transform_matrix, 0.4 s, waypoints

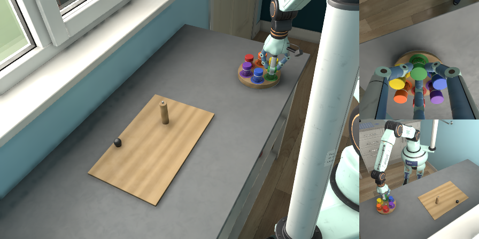R 564 -107 73, 2 0 -100, 7 100 0, 28, tips 0 -22 146, 18 11 146, -20 11 146. Base. Camera -308 482 854, 68 -16 -72, -29 -96 -6
matrix: -0.997 0.072 0.015 0.564 0.072 0.997 -0.004 -0.107 -0.016 -0.003 -1.000 0.073; gripper: 0.028; thumb: 0.000 -0.022 0.146; index: 0.018 0.011 0.146; middle: -0.020 0.011 0.146
base: 0.000 0.000 0.000

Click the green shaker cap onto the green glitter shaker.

matrix: -0.997 0.072 0.015 0.564 0.072 0.997 -0.004 -0.107 -0.015 -0.003 -1.000 0.072; thumb: 0.000 -0.024 0.146; index: 0.019 0.011 0.146; middle: -0.021 0.012 0.147
